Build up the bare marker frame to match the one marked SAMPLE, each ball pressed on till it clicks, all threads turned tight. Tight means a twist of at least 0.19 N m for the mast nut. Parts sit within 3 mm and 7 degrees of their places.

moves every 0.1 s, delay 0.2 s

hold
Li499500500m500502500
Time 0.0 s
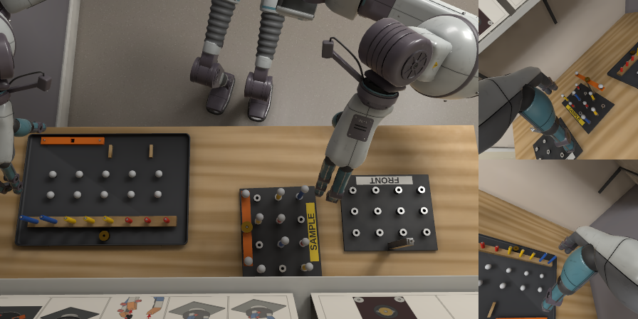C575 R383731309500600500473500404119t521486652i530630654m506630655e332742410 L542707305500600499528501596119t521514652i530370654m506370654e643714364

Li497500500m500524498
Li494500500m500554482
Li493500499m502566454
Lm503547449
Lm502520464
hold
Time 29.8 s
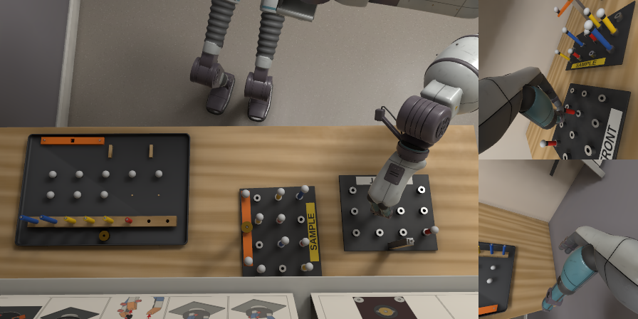C575 R335711323500600500454500411119t521486652i530630654m506630655e325729432 L586764291529591471559507581004t522459653i524427655m509444579e662733412

L500505501
L500504500
hold
hold
hold
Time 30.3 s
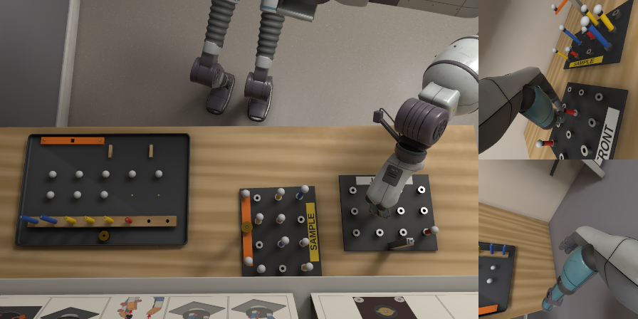C575 R335711323500600500454500411119t521486652i530630654m506630655e325729432 L586766291529591471559507581004t522459653i524427655m509444579e662733412

L500503500
L500506500t501490498i501508498
L500506500t500497499i500503499
L500504500t500501500i500499500
L500502500
hold
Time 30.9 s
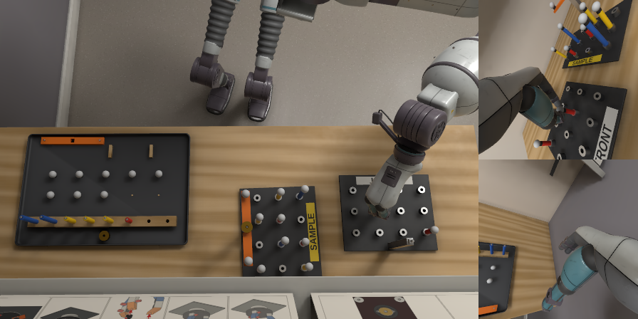C575 R335711323500600500454500411119t521486652i530630654m506630655e325729432 L586768291529591471559507581005t522460653i524426655m509444579e662733412

Lt501501500i500499500
L500498500t501503500i500497500
L500488500t500508500i499491499m500501503
L498475500t500506500i499493500m500501504
L490462501t499503500m500501509
L480456502m500501509
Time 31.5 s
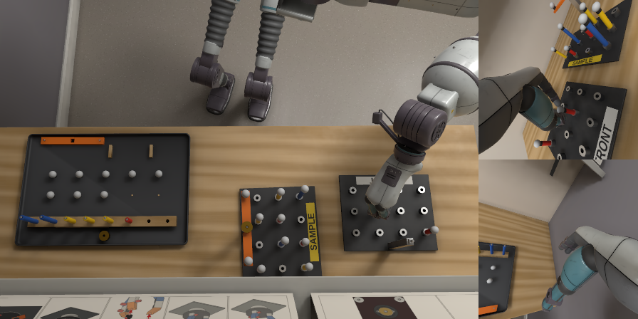C575 R335711323500600500454500411119t521486652i530630654m506630655e325729432 L586767291529591471559507581011t522464653i524422655m509444579e662733412

L467458504t500499500m500502506
L458464505t500499500m500501504
L450471507m499500503
L447476507500499499500
L445482508m500499502
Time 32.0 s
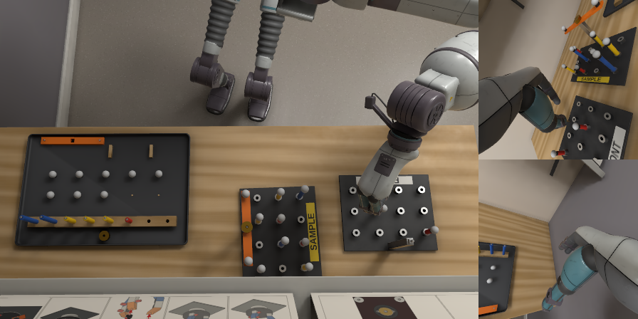C575 R335711323500600500454500411119t521486652i530630654m506630655e325729432 L574747293529591471559508581015t522467653i523417655m509447590e659729400

Re500500499 L444486507m500499501e476481448
L444489508500499500500e473477450
L443490508
L443493508
L442495508500500500500
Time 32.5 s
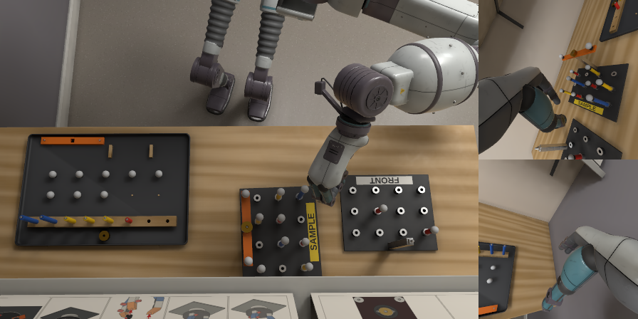C575 R335711323500600500454500411119t521486652i530630654m506630655e325729432 L546738296530591471558508581015t522467653i523417655m508446593e649721373

L443496508500499500500e457479451
L442497508499499500500e452477453
L442497508e451479456
L442499508e447483458
L443500508500499500500e445483461
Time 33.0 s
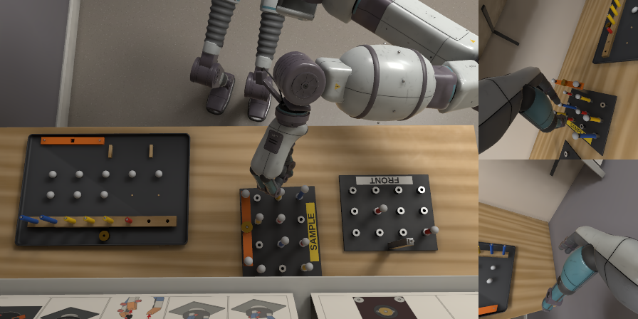C575 R335711323500600500454500411119t521486652i530630654m506630655e325730432 L516735300530591471556508582015t522467653i523417655m508446593e628710347

L443501508e442482465
L442501508499499500500e442482469
L443502508
L443502508499499501500
L443503508e437490480
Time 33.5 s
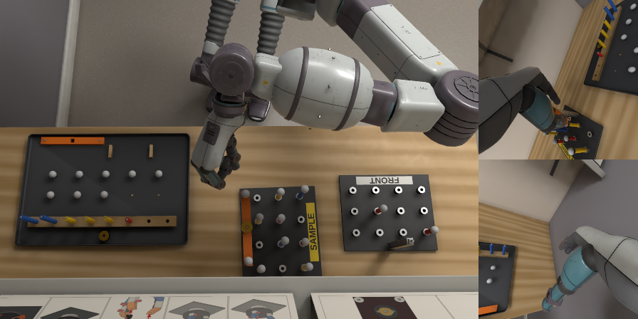C575 R335711323500600500454500411119t521486652i530630654m506630655e325730432 L487735304530591471555508583015t522467653i523417655m508446593e599701328

L443505508499500500500e438491483
L443507508499500500500e438492487
L443509508e439495490
L443510508499500501500
L444512508
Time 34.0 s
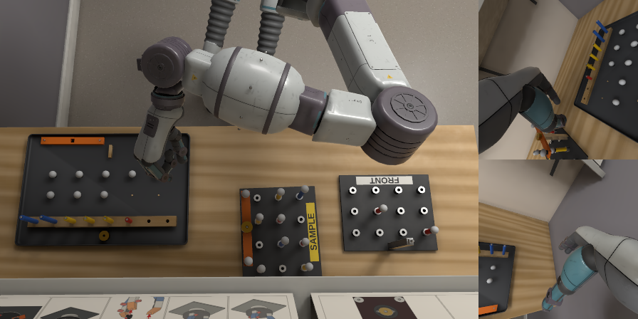C575 R335711323500600500454500411119t521486652i530630654m506630655e325730432 L457737308530591471554509584015t522467653i523417655m508446593e567696317

L445515508499500501500e442503498
L446519508499499501500e444505500
L448524508e445509502
L452531507e451515502
L457536505e456517503
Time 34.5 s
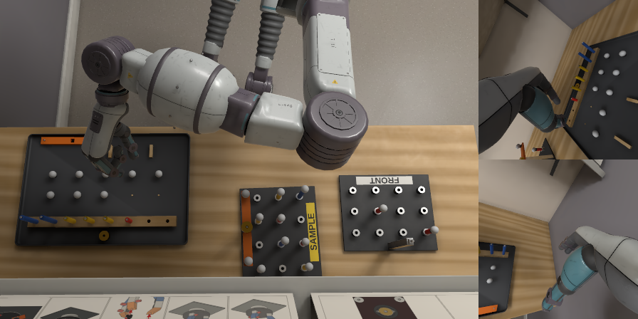C575 R335711323500600500454500411119t521486652i530630654m506630655e325730432 L428744312530591471553509584015t522467653i523417655m508446593e536696315

L468542503499501501500
L479545503
L491542502499500501500
L497531500e496515498
L501517499
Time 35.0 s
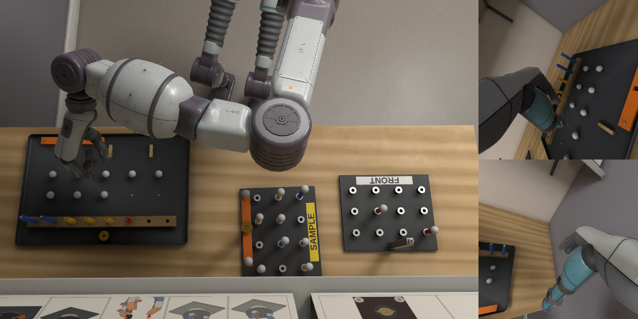C575 R335711323500600500454500411119t521486652i530630654m506630655e325729432 L409763315531591470553510584015t522467653i523417655m508446593e516706315

hold
hold
hold
L500510500
L499520501500501499500
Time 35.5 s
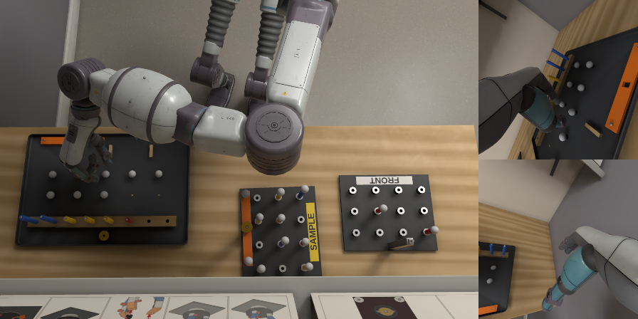C575 R335711323500600500454500411119t521486652i530630654m506630655e325730432 L408772315530591470552511584015t522467653i523417655m508446593e514710315

L499523501
L499517500t500499500i500503500
L500511500t500495500i501506500
L501508501t500492500i501506500
Lt500491500i501506500
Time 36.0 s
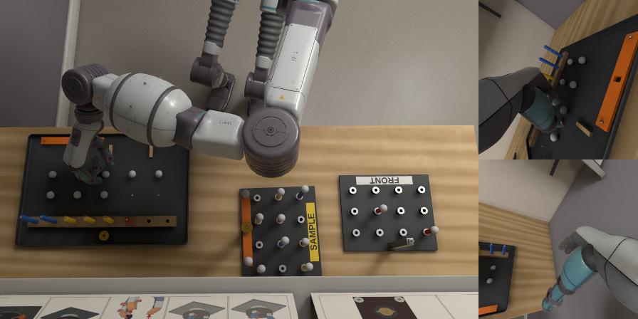C575 R335711323500600500454500411119t521486652i530630654m506630655e325730432 L408779315530590470553510584015t522467653i523417655m508446593e513715314

L500502500t499496500i500506500
Lt499500500i500502500
Lt500498499i500505498m500500499
L500500500t501494498i501507497m500500496
L500499500t502490497i502510497
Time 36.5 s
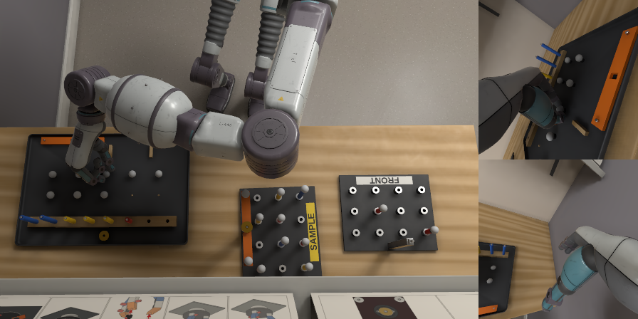C575 R335711323500600500454500411119t521486652i530630654m506630655e325730432 L408781316530590469553511584004t521460653i524424656m508446593e513716314

L500492500m500500496e500493501
L500483499t501491498m500500496e502488501
L503471495m500500496e506483501
L507465488m500500496e515481499
L514464476e523480498
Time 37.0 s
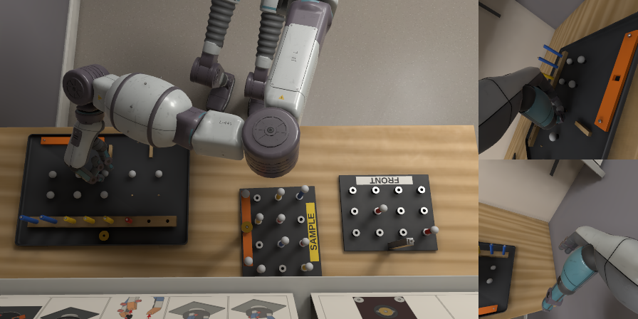C575 R335711323500600500454500411119t521486652i530630654m506630655e325730432 L408778315530590469553511584003t522459653i524426655m508445588e514714315

L521472465m500500496e532485496
L526482457e536492495
L528491454m500500496e538498494
L527498456e536504495
L523503460m500499498e531506496
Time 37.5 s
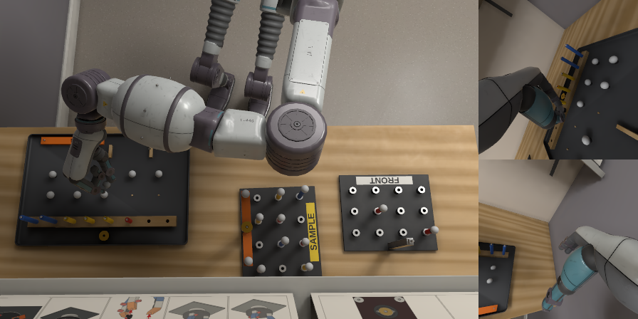C575 R335711323500600499454500411119t521486652i530630654m506630655e325729432 L416763302530590469553511584003t522459653i524426655m509445582e526706313

L516510472e522507497
L510514484e511508498
L504511494500500500500e504505499
L501504498
hold
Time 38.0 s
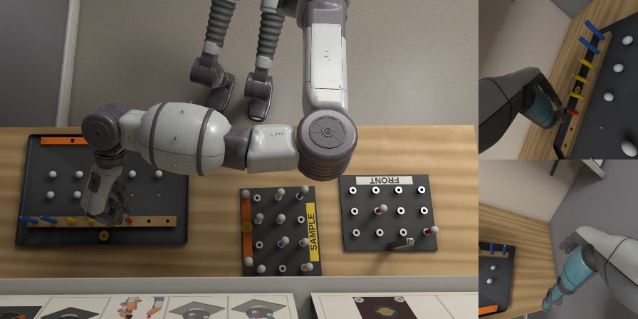C575 R335711323500600500454500411119t521486652i530630654m506630655e325730432 L426766285531590470553510584003t522459653i524426655m509444579e539709312

hold
L499501500501500499500
L498503499501500498500
L498505499
L499505500500500499500
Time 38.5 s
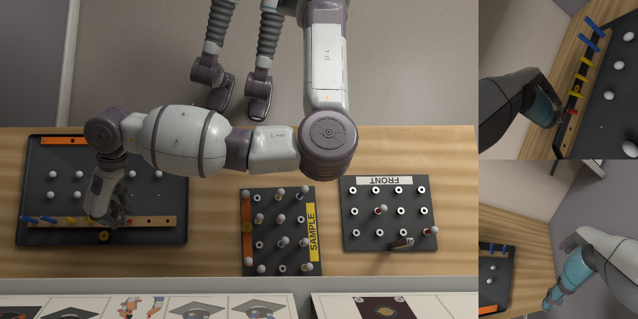C575 R335711323500600500454500411119t521486652i530630654m506630655e325729432 L426767284531590470553510584003t522459653i524426655m509444579e539709312

L500505500
L500504500
hold
hold
hold
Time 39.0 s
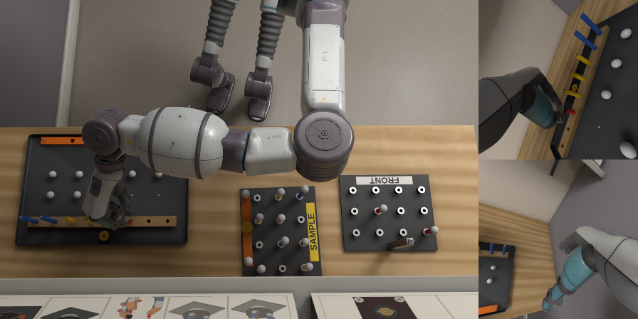C575 R335711323500600500454500411119t521486652i530630654m506630655e325729432 L426769284533590471553508584003t521459653i524426655m509444579e538710311

L501504500t503486495i502514495
L501508500t503481493i502519493
L500510500t504481493i503519493
L500511500t504480494i503520493
hold
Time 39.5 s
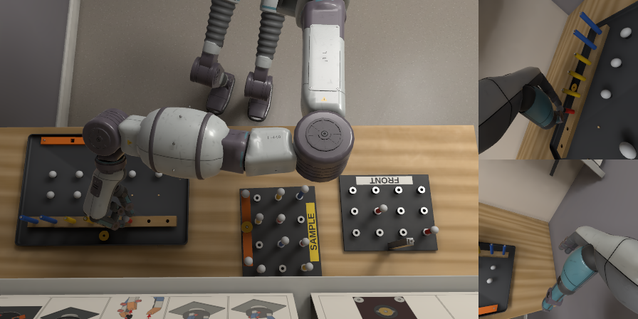C575 R335711323500600500454500411119t521486652i530630654m506630655e325729432 L426770284532590470553509584002t521458652i524426655m509444579e538711311

L501508499t505481494
L501504499t503482494
L501499499
L500492499
Re500500499 L500485500e500490502
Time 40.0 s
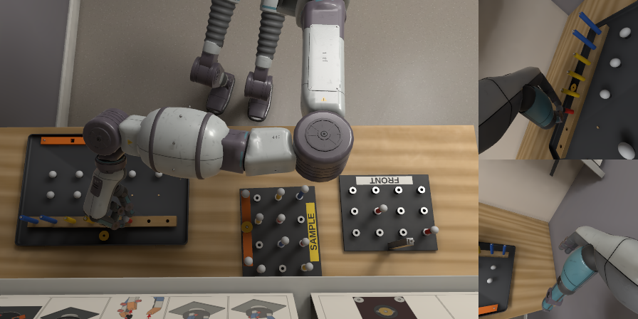C575 R335711323500600500454500411119t521486652i530630654m506630655e325729432 L426770284532590470553509584002t520457652i524426655m509444579e538711311

L500483500e500488502
L500486501
L500492500
hold
hold
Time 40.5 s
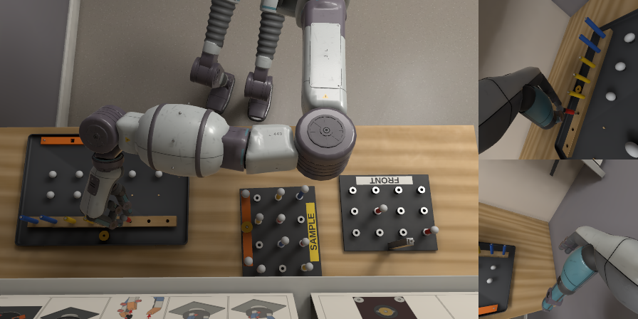C575 R335711323500600500454500411119t521486652i530630654m506630655e325729432 L426764284532590470553508584002t521457652i524426655m509444579e538708312

hold
hold
L502486500
L504472500t502485495i503518494
L510458501t502486496i503516495e511479504
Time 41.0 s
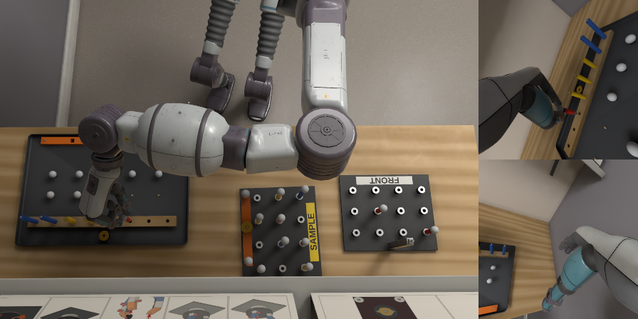C575 R335711323500600500454500411119t521486652i530630654m506630655e325729432 L426764284533590471553508584002t521457652i524426655m509444579e538707312

L518453503t502487496i503515495e519473506
L529452504t501488496i502514495
L538458505t502488497
L544462504t502488497i502513496
L549469505501500500500t502488497i502512496e548487509
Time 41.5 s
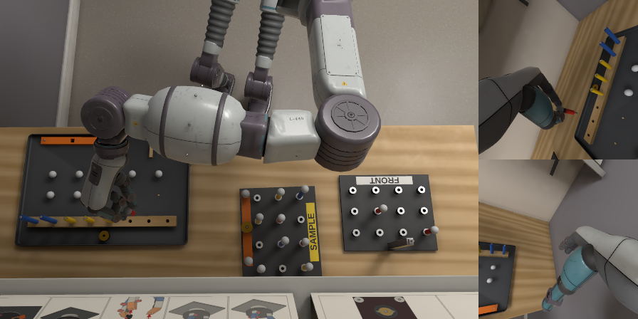C575 R335711323500600500454500411119t521486652i530630654m506630655e325730432 L435742286532590470554509584003t520458652i524426655m509444579e546698314

L553475507e552489511
L555479507e554495512
L556483507500500500500e555499514
L557487506e556503516
L557488506501501500500i502511497e556505519
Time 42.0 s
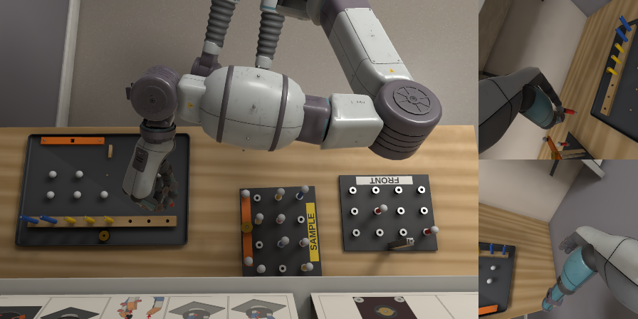C575 R335711323500600499454500411119t521486652i530630654m506630655e325729432 L461728289532590470554509584003t520458653i524426655m509444579e571692319

L558491507e556507522
L558494507e557508525
L558495507500500500500e555512527
L558496507e555514530
L559497507501500500500e555516534
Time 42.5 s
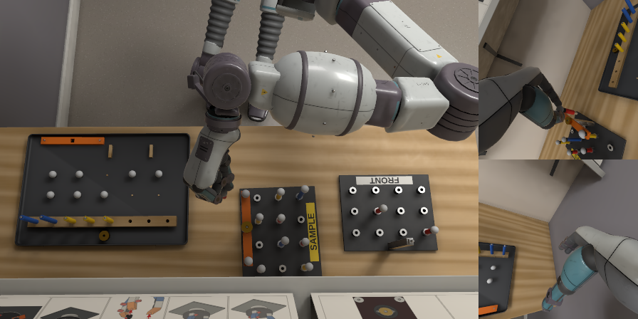C575 R335711323500600500454500411119t521486652i530630654m506630655e325730432 L491723292531590469555510583003t521458653i524426655m509444579e600695330

L559498506501501500500e552518537
L558500506e550521539
L558501507e548522542
L558502507500500500500e544522545
L558502507
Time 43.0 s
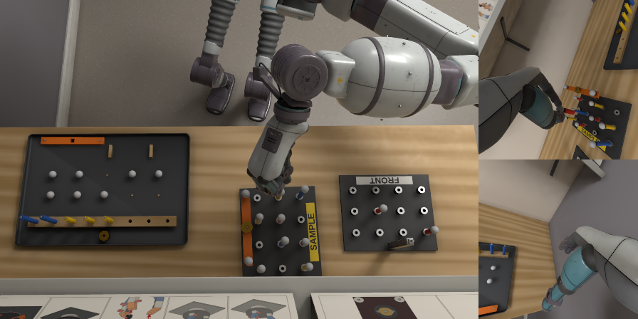C575 R335711323500600500454500411119t521486652i530630654m506630655e325729432 L521722296530590468556510582003t521458653i524426655m509444579e628704348

L558503507501501501500
L558506507
L557507506
L557510506500500500500
L557511506
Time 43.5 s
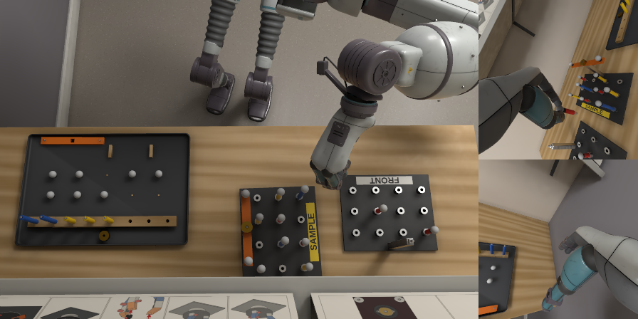C575 R335711323500600500454500411119t521486652i530630654m506630655e325730432 L551724300529590468557510582003t521458653i524426655m509444579e649717374

L556515507
Re500500501 L555518507e516527556
L553523506500501501500e512528555
L550527506e509526555
L545535505e506523552
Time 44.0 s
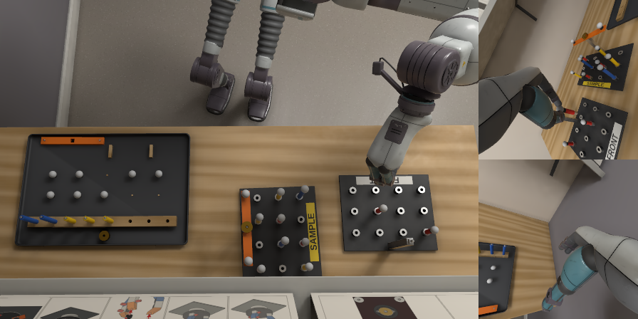C575 R335711323500600499454500411119t521486652i530630654m506630655e325729432 L580731303529590468557511581003t521458653i524426655m509444579e660731403

L539541505e503519549
L529547504e501515543
L519547502e500511535
L510541501e499508523
L504530501e499505515
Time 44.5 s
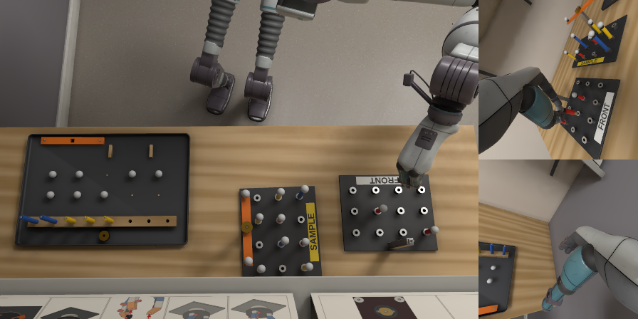C575 R335711323500600500454500411119t521486652i530630654m506630655e325730432 L599751306528591468558511581003t521458653i524426655m509444579e663742428

L500517501
hold
hold
hold
L501504500499500500500
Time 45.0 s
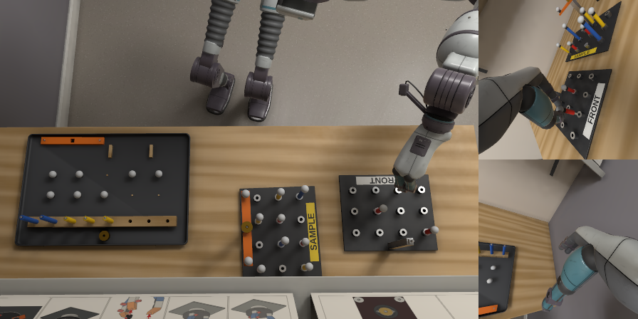C575 R335711323500600500454500411119t521486652i530630654m506630655e325729432 L601762306528591468558511581003t521458653i524426655m509444579e662744435

L502507499499500501500
L502508499
L501506499
L500507500
L500506500
L500504500
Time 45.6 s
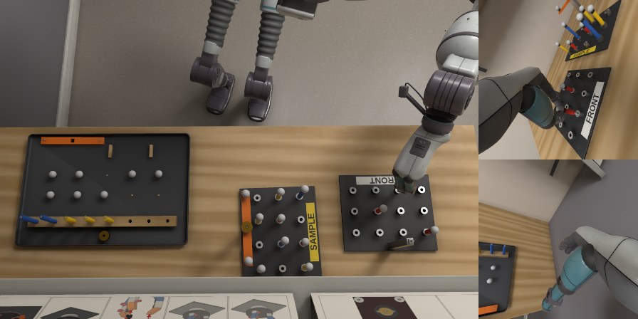C575 R335711323500600500454500411119t521486652i530630654m506630655e325729432 L602765305527590467558512581003t521458653i524426655m509444579e662744437

hold
hold
hold
L499503500
L500506501t502492497i501509497
L500506501t500497499i500503499
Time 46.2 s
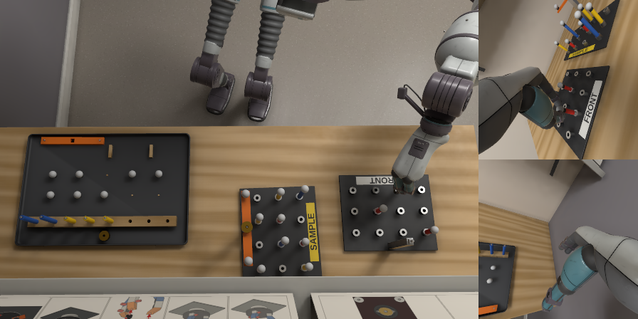C575 R335711323500600500454500411119t521486652i530630654m506630655e325729432 L602766305527590467558512581003t521458653i524426655m509444579e662744438

L500504500t500501500i500499500
hold
Lt500501500i500499500
Lt500501500
L500499500t501503500i500497500
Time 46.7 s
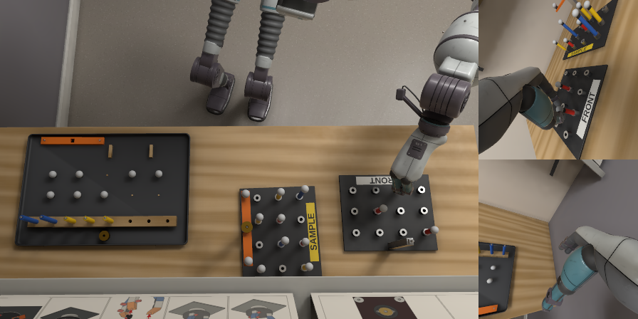C575 R335711323500600500454500411119t521486652i530630654m506630655e325729432 L601768305527590467558512581005t520459653i524424655m509444579e662744438

L500488500t501507500i499493499m500501503e500503496
L498475500m500500505e500501490
L490462499i499496500m500500507e501498480
L479456499m500500508
L466458499m500499505
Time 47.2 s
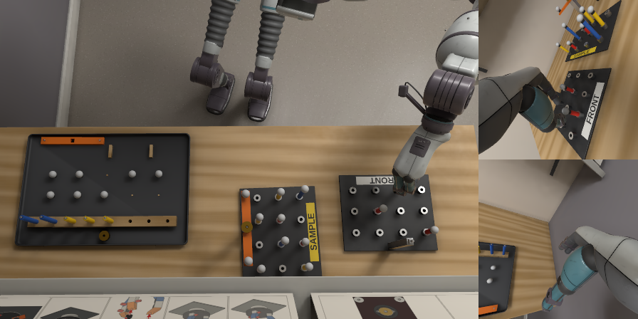C575 R335711323500600500454500411119t521486652i530630654m506630655e325729432 L601762306527590467558512581015t521466653i523417654m509445583e662745437

L456465499m500500503
L450472499m500500503e497482450
L447478499500499499500e494481445
L445482499m500500502
L443486499m500500502
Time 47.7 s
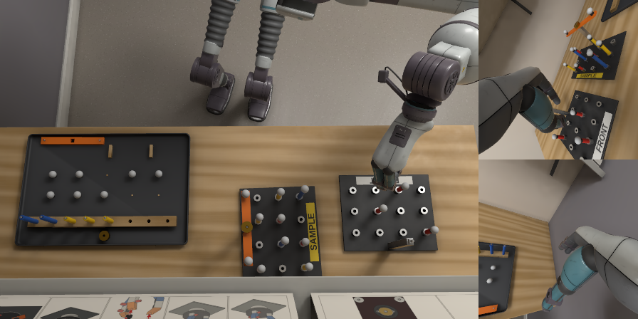C575 R335711323500600500454500411119t521486652i530630654m506630655e325729432 L581743305527590467558512581016t521467653i523417655m509445590e662737417

L442489499
L442491499
L442492499500499500500e473473439
L442494499e469471440
L442495499e465469443
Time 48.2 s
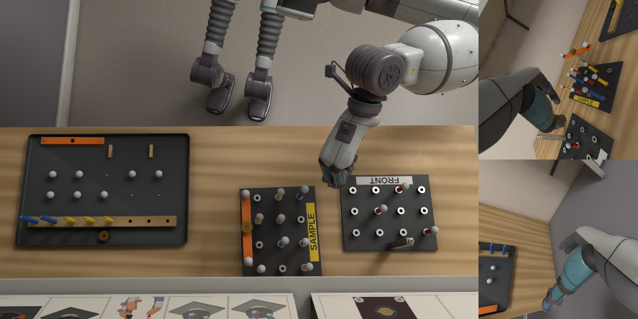C575 R335711323500600500454500411119t521486652i530630654m506630655e325730432 L551737304528590467557512581016t521467653i523417655m509445593e655725387

L442497500
L442497499500499499500
L442498499
L441499499e448476451
L442500499e447477457
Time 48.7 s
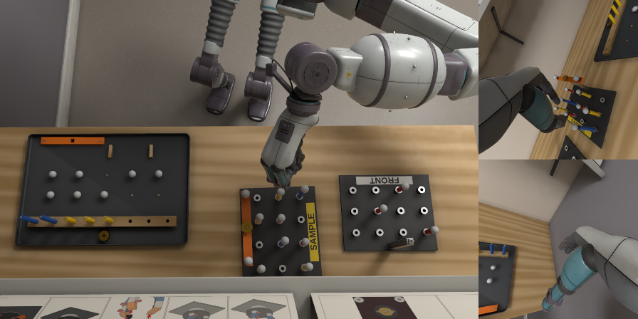C575 R335711323500600500454500411119t521486652i530630654m506630655e325729432 L521735304529590468555511582016t521467653i523417655m509445593e637711357

L442500499e445478461
L442501499500499500500e442483462
L442502499e441485466
L441502499e440487470
L442503500e440488475
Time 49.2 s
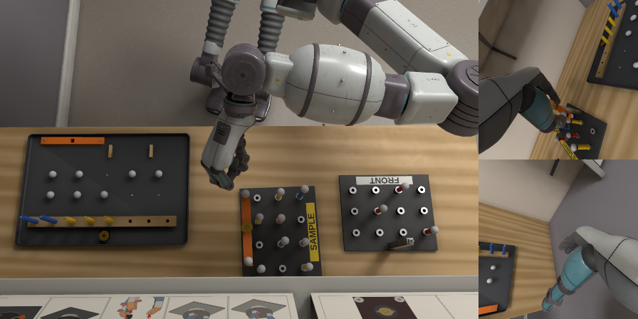C575 R335711323500600500454500411119t521486652i530630654m506630655e325730432 L491735303529590469555511583016t521467653i523417655m509445593e608699334

L442504500499500500500e439490478
L443506499499499500500e439493481
L442507499e440496484
L442508499e442496488
L443510499e442499491
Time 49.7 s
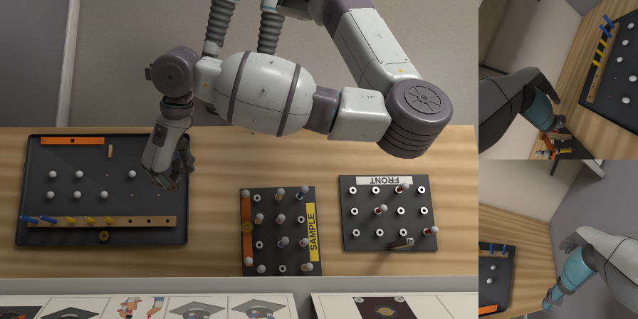C575 R335711323500600500454500411119t521486652i530630654m506630655e325729432 L461737303530590470553510584016t521467653i523417655m509445593e577694320

L444512499e444502493
L444516499e445505495
L445519499499500501500e446508497
L447523499e447511499
L451530499e450516500
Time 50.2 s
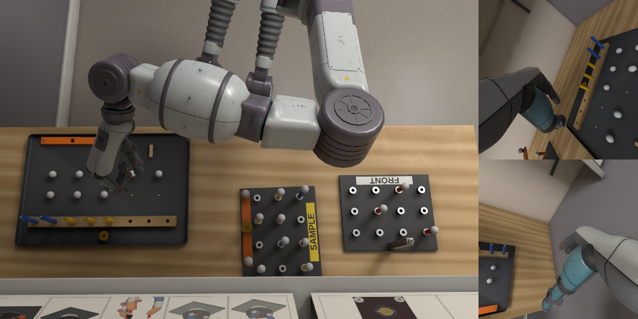C575 R335711323500600500454500411119t521486652i530630654m506630655e325729432 L432744302530590470553510584016t521467653i523417655m509445593e546693315

L456535499499500501500e457520500
L467542499e466522500
L479546498e478524498
L490541499e490523497
L497530499e497517497
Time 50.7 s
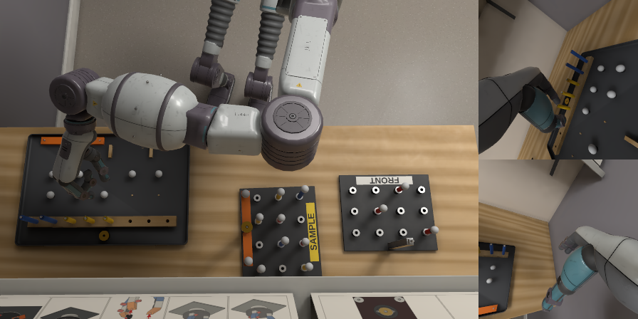C575 R335711323500600500454500411119t521486652i530630654m506630655e325729432 L410761302531590470552510585016t521467653i523417655m509445593e522701315

L501517500e501509498
hold
L500499500500500500500
hold
L500502500
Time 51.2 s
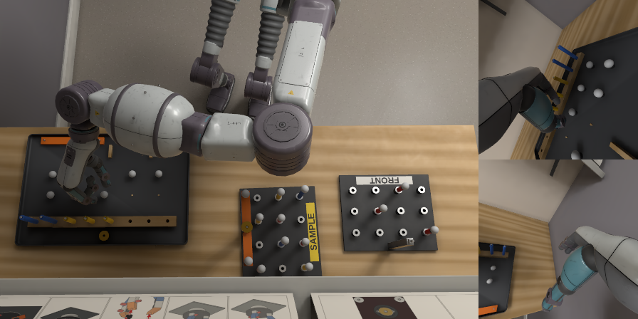C575 R335711323500600500454500411119t521486652i530630654m506630655e325729432 L408772302530590469553511584016t521467653i523417655m509445593e518708314

L500510500
L500520501501500500500
L500522501
L500518500i500502500
L500512500t500496501i500505500
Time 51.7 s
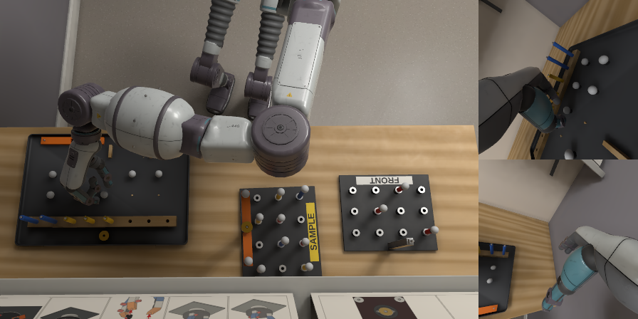C575 R335711323500600500454500411119t521486652i530630654m506630655e325730432 L408777302530591470553510584016t521467653i523417655m509445593e518711314

L500508500t500493501i500509500
Lt500490500i500506500
Lt500495500i501506500
L500500500t500500499i500502500
Lt501497499i501506498m500501499
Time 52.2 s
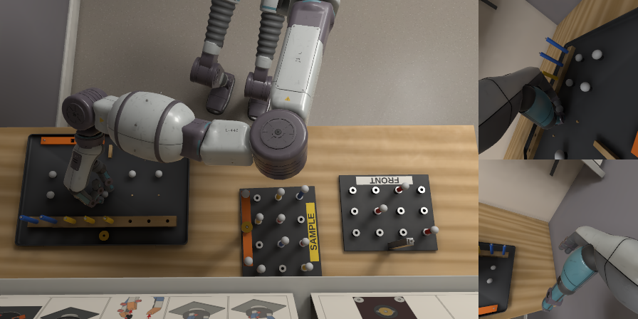C575 R335711323500600500454500411119t521486652i530630654m506630655e325730432 L408782302530591470553510584005t521459653i523424655m509445593e518715313

Lt501493498i501509497m500501496
L500499500t501490498i502510497e499495501
L500492500m500500496
L500483500m500500496
L501472499t501491497i501510497m500500496
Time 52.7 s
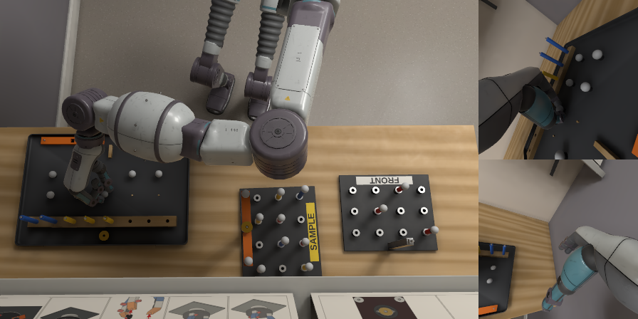C575 R335711323500600500454500411119t521486652i530630654m506630655e325729432 L408782302530591470553510584003t521459653i524426655m509446589e518714314

L502463495m500500496e506480502
Re500499500 L505457487m500500496e510476502
L508457478e514477502
L511470468m500500496
L513485463
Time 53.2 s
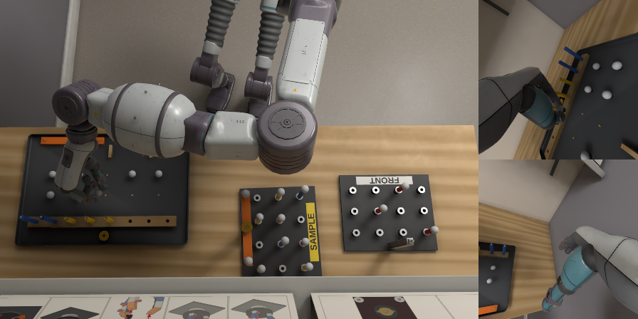C575 R335711323500600500454500411119t521486652i530630654m506630655e325729432 L409765298530590470553510584003t521459653i524426655m509446583e520706314

L511500469
L507508481m500498499
L503508492
hold
hold
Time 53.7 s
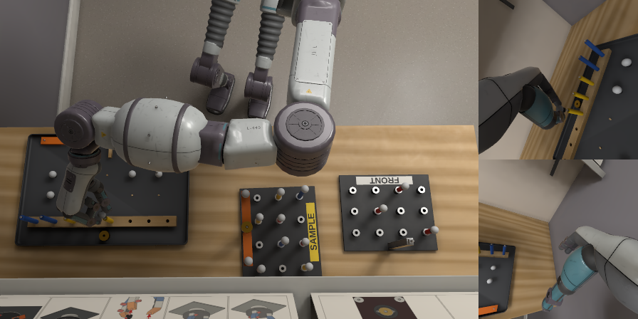C575 R335711323500600500454500411119t521486652i530630654m506630655e325730432 L415761285530591470553510584003t521459653i524426655m509445579e528704313

hold
L499502500500500498500
L498504499501500497500
L498505499
L499505500500500499500e498500500
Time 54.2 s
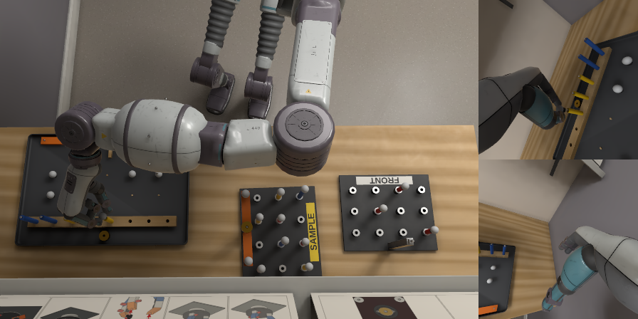C575 R335711323500600500454500411119t521486652i530630654m506630655e325730432 L414761284532590470553509584004t521459653i524426655m509444579e528705313

L500505500e498498501
L500504500
hold
hold
hold
